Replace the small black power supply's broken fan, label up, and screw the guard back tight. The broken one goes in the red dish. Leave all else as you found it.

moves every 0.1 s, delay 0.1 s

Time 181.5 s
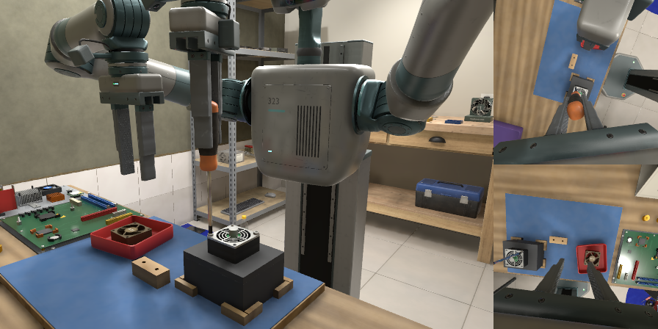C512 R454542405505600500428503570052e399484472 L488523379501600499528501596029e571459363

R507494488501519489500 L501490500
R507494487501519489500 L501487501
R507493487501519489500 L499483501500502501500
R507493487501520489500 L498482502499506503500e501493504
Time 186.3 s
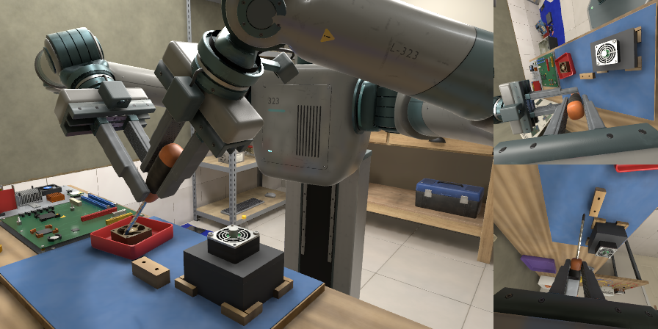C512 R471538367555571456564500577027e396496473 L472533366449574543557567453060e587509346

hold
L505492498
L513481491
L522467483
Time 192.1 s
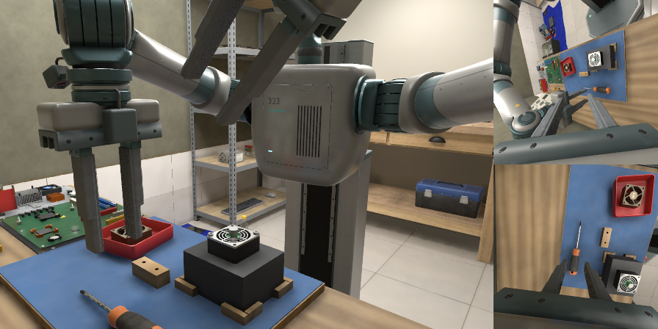C512 R461551355501600500565500576042e433480437 L491505350449574543557567453060e596495348

done
